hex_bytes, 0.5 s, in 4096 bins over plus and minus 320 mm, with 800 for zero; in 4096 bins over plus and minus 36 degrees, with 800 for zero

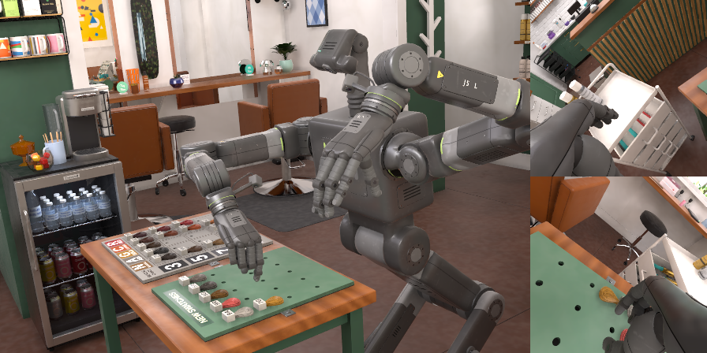R -75 517 1161, 1 100 0, 53 -1 -85, 20, tips 15 22 124, 15 72 126, 7 44 74, -10 40 66, -22 39 59. L 110 282 888, 0 100 0, 85 0 53, 96, tips 15 12 123, 21 -106 124, 4 -106 125, -13 -107 122, -28 -104 102. Base. Camera 1430, -2 26 97, 100 8 0

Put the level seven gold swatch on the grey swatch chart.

79196983D82A8007FBC9E8008008008008008008008008008008008008008008007FE7FF801800800800000800800800800800800800800800800800800800800800800800800
